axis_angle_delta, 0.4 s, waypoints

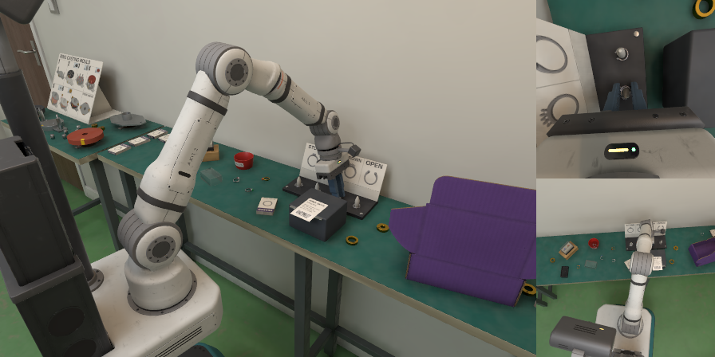R 608 -86 830, 4 -27 -96, -99 -16 0, 19. Base. Camera -162 -684 1442, 56 67 -50, 76 -65 -3

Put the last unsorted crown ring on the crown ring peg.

position: 0.0 0.0 0.0; gripper: 3.8
base: 0.0 0.0 0.0
